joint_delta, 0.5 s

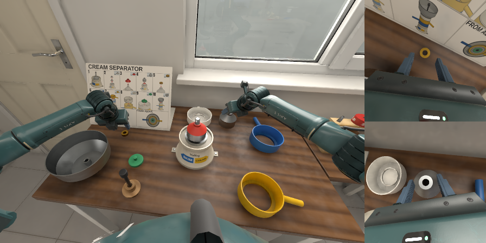R joints 69 25 -75 59 -118 48 14, 706 -158 81, 58 22 -78, 36 -93 0, 56. L joints 51 54 -57 93 -129 76 47, 551 340 66, 38 10 -92, 22 -98 -1, 54. Torso joints 337. Base. Camera 112 10 532, 74 9 -67, 12 -99 0

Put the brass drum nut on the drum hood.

R500500500499500500499445 L500500500499500500500500
